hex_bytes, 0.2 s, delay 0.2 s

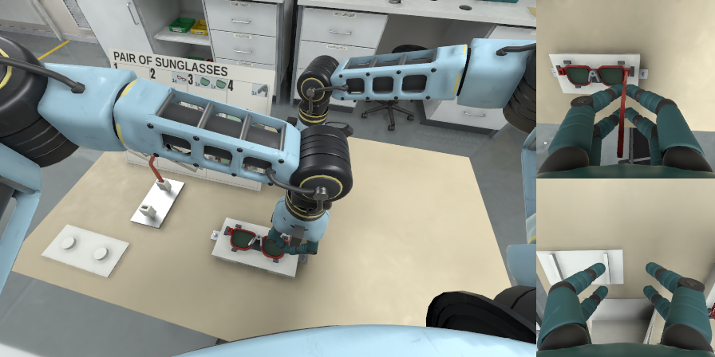R 94 459 391, 0 100 0, -24 0 -97, 52, tips 19 -34 131, 19 34 131, -19 34 131, -19 -34 131. L 44 422 157, -7 100 -3, 96 6 -26, 0, tips 19 6 130, 19 -8 131, -19 -4 130, -19 5 130. Base. Camera 534, 0 81 58, 100 0 0

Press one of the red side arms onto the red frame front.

8028037FE800800800881800800800800800800800800800800800800804804844800800800FFF800800800800800800800800800800800800800800800
